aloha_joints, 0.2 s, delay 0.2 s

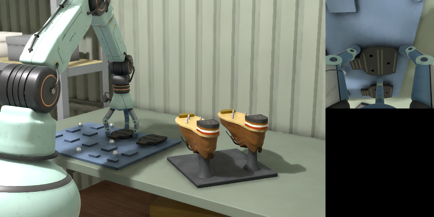R joints -18 39 90 -5 41 53, 504 173 809, 1 0 -100, 85 -52 1, 100, tips 0 -59 147, 50 29 147, -50 29 147. Torso joints 232. Base. Camera -780 -982 1295, 78 59 -23, 60 -80 -1
[-0.314, 0.689, 1.570, -0.082, 0.716, 0.919, 0.70, 0.000, -0.059, 0.147, 0.050, 0.029, 0.147, -0.050, 0.029, 0.147, 0.232, 0.000, 0.000, 0.000]

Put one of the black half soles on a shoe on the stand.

[-0.313, 0.693, 1.570, -0.082, 0.712, 0.919, 0.64, 0.000, -0.053, 0.147, 0.046, 0.027, 0.147, -0.047, 0.027, 0.147, 0.232, 0.000, 0.000, 0.000]
